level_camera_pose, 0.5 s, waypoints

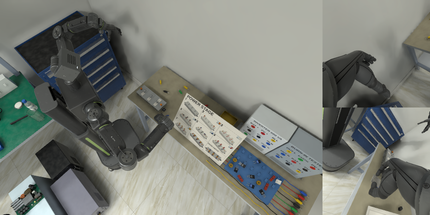R -84 1123 480, 10 99 7, -62 1 78, 11, tips 14 22 91, 15 55 92, 6 37 54, -9 36 48, -18 35 44. L -406 898 1088, 0 100 0, -83 0 -56, 81, tips 13 10 103, 18 -89 104, 3 -90 105, -11 -90 102, -24 -88 86. Base. Camera 1211, -6 88 47, 100 7 0
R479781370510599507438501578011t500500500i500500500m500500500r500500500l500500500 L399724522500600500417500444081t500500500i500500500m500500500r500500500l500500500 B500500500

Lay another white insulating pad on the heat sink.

R477776382510599508438500579000t500502499i501495498m500500501r501499501l501499501 L399725522500600500417500444081 B500499500
